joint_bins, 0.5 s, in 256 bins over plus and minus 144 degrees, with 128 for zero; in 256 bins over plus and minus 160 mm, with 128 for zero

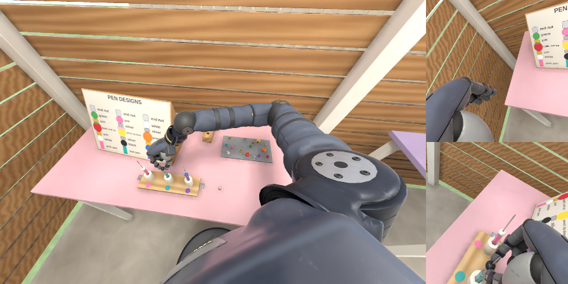R joints 62 43 -75 117 67 -55 26, 440 -29 137, -17 16 -97, 64 77 1, 3, tips 15 33 124, 16 59 126, 7 44 68, -10 41 61, -22 40 55. L joints 102 76 -60 116 87 -98 38, 445 354 442, 0 0 -100, -100 0 0, 96, tips 15 12 123, 21 -106 124, 4 -106 125, -13 -107 122, -28 -104 102. Torso joints 720. Base. Head -34 52. Camera 113 -42 625, 51 -35 -79, -56 -83 0

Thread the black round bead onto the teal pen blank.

127 128 126 127 126 130 127 0 128 128 128 128 128 128 128 128 128 128 128 128 128 128 128 128 128 128 128 128 128 128 255 128 128 128 128 128 128 128 128 128 128 128 128 128 128 128 128 128 128 128 128 128
